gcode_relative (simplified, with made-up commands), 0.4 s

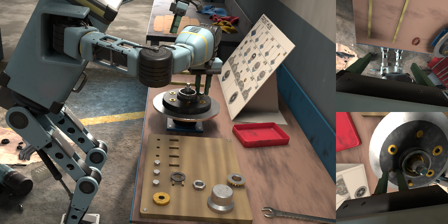R 521 -183 102, 0 0 -100, -98 -22 0, 24. L 419 226 209, -24 -27 -93, 5 -96 27, 110. Base. Camera 346 -1474 654, 4 89 -45, 100 -1 7

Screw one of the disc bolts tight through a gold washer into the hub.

T1 G91 G1 X-0.8 Y-0.7 Z0.1 A0.0 B-0.1 C41.9 S23.9
